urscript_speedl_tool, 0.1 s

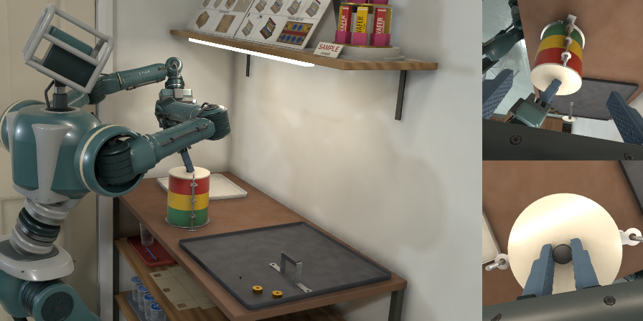R -140 538 1918, 36 93 9, 26 -1 -96, 21. L -196 427 2075, 16 87 -46, 94 1 34, 110. Base. Camera 725, 1 26 97, 100 -5 0

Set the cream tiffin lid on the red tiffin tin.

speedl(in_tool([-0.003, 0.003, 0.006, 0.00, 0.00, 0.00]), a=5) # right
rq_move(182) # right
speedl(in_tool([0.000, 0.000, 0.000, 0.00, 0.00, 0.00]), a=5) # left
rq_move(0) # left
set_base([0.000, 0.000, 0.00])
